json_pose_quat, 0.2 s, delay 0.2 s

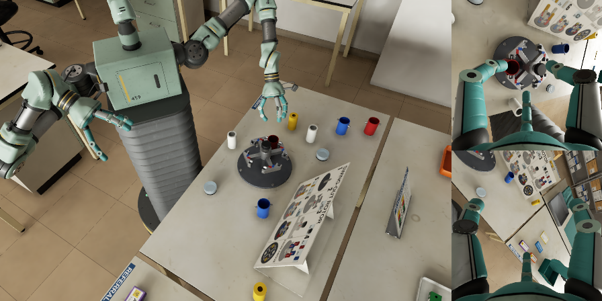R 388 -109 483, 48 61 -63, 88 -39 28, 142, tips 0 -82 147, 71 41 147, -71 41 147. L 260 480 226, 58 -8 -81, 80 -12 58, 72, tips 0 44 147, 38 -22 146, -38 -23 146. Base. Camera 1085 21 1159, -61 17 -78, 32 95 -4
{"right": {"position": [0.388, -0.109, 0.483], "rotation": [0.115, -0.723, -0.540, -0.416], "gripper": 0.142, "thumb": [0.000, -0.082, 0.147], "index": [0.071, 0.041, 0.147], "middle": [-0.071, 0.041, 0.147]}, "left": {"position": [0.260, 0.480, 0.226], "rotation": [0.232, 0.719, 0.623, 0.202], "gripper": 0.072, "thumb": [0.000, 0.044, 0.147], "index": [0.038, -0.022, 0.146], "middle": [-0.038, -0.023, 0.146]}, "base": [0.000, 0.000, 0.000]}

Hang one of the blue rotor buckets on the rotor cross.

{"right": {"position": [0.383, -0.103, 0.485], "rotation": [0.112, -0.722, -0.541, -0.416]}, "left": {"position": [0.255, 0.484, 0.225], "rotation": [0.235, 0.718, 0.623, 0.202], "gripper": 0.073, "index": [0.039, -0.023, 0.146], "middle": [-0.038, -0.022, 0.146]}, "base": [-0.053, 0.063, 0.002]}
